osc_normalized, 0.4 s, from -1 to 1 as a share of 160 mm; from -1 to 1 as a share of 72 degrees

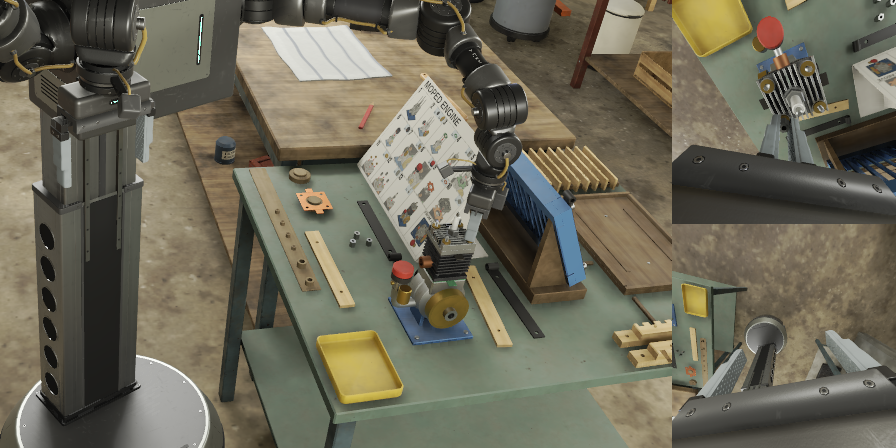R 477 -353 1391, 0 0 -100, 0 -100 0, 110. L 604 417 1049, -1 0 -100, -46 89 0, 12. Base. Camera 1392 -956 2086, -53 63 -57, 69 71 15

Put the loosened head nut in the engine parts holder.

[0.000, 0.000, 0.000, 0.000, 0.000, 0.000, -1.00, -0.001, 0.002, 0.007, -0.001, 0.000, 0.695, 1.00, 0.000, 0.000, 0.000]
